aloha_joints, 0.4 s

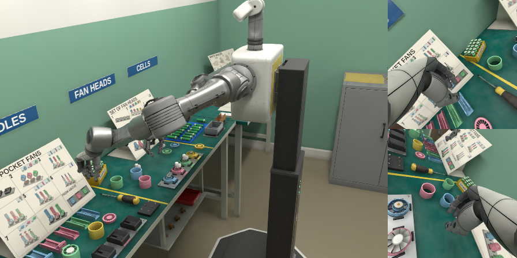R joints 58 24 -86 110 26 -63 63, 502 124 102, -3 -1 -100, 69 72 -3, 21, tips 15 32 134, 25 69 135, 7 69 135, -11 45 69. L joints 30 91 -58 111 62 -27 31, 572 502 169, 0 0 -100, -97 26 0, 22, tips 15 -32 134, 26 -69 135, 7 -70 135, -11 -44 71. Torso joints 820. Base. Camera -268 1404 863, 37 -84 -40, -92 -39 -4
[0.526, 1.587, -1.009, 1.934, 1.074, -0.474, 0.534, 0.21, 0.015, -0.032, 0.134, 0.026, -0.069, 0.135, 0.007, -0.070, 0.135, -0.011, -0.044, 0.071, 1.021, 0.410, -1.503, 1.924, 0.456, -1.107, 1.100, 0.20, 0.015, 0.032, 0.134, 0.025, 0.069, 0.135, 0.007, 0.069, 0.135, -0.011, 0.045, 0.069, 0.820, 0.000, 0.000, 0.000]

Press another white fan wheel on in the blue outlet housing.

[0.525, 1.588, -1.009, 1.936, 1.073, -0.472, 0.535, 0.21, 0.015, -0.032, 0.134, 0.026, -0.070, 0.135, 0.007, -0.069, 0.135, -0.011, -0.044, 0.071, 1.106, 0.373, -1.491, 1.601, 0.636, -0.840, 0.876, 0.20, 0.016, 0.032, 0.134, 0.025, 0.069, 0.135, 0.007, 0.070, 0.135, -0.011, 0.044, 0.071, 0.820, 0.000, 0.000, 0.000]
